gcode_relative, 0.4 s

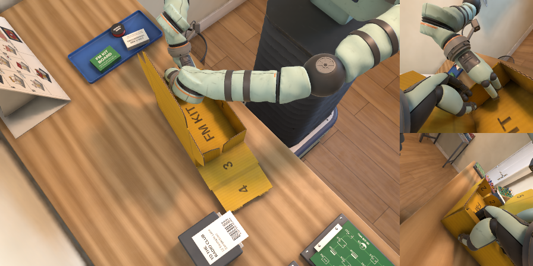R 480 -111 29, 12 -3 -99, 22 98 0, 3, tips 12 31 102, 16 46 104, 3 47 103. L 533 -99 82, 1 -2 -100, 10 99 -2, 13, tips 13 -27 105, 18 -53 105, 3 -52 106. Base. Camera 816 345 979, -25 -31 -92, -76 65 -1

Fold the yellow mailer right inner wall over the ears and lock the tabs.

T1 G91 G1 X-0.4 Y-0.1 Z0.1 A0.0 B0.0 C0.0 S0.0
T2 G91 G1 X0.0 Y2.0 Z-4.1 A0.0 B0.0 C0.0 S18.1
